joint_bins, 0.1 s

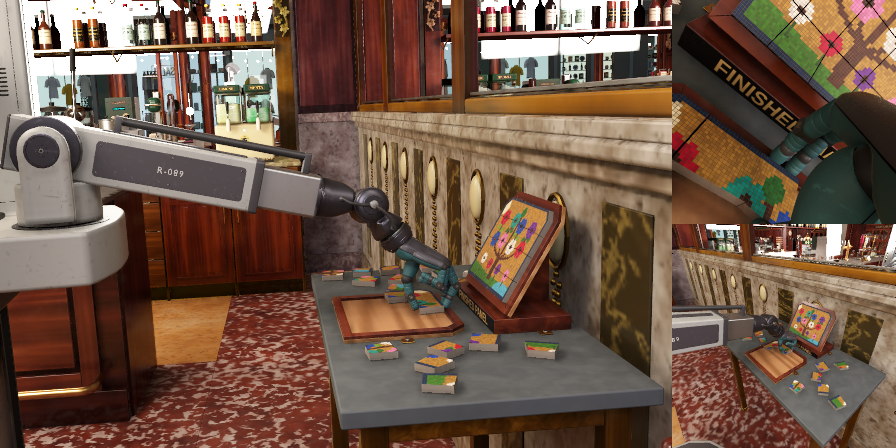R joints 0 76 88 -10 -38 12, 719 -7 27, 3 -4 -100, 99 -12 4, 44, tips 15 14 122, 24 73 123, 7 73 123, -8 28 65, -17 31 56. Torso joints 597. Base. Camera 319 -1303 410, 16 97 -16, 98 -17 -4

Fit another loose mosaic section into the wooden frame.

128 129 128 128 127 128 131 128 126 128 128 130 128 128 130 128 129 128 128 128 128 128 128 128 128 128
